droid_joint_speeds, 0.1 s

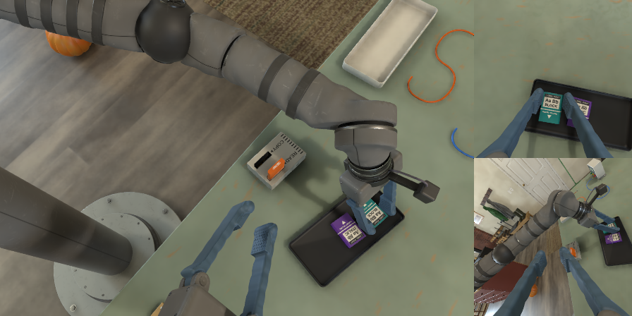R joints 43 26 -20 107 -123 95 -17, 553 -40 285, 19 88 -43, 70 -43 -57, 27. L joints 69 6 -61 39 -140 78 -39, 769 58 23, 30 -25 -92, -68 -74 -2, 39. Camera 577 -141 759, -11 36 -93, 99 12 -7

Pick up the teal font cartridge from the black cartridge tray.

[0.08, -0.12, -0.11, -0.41, 0.05, 0.04, -0.02, 0.79, 0.07, 0.10, -0.03, 0.19, -0.01, 0.16, 0.04, 0.74]
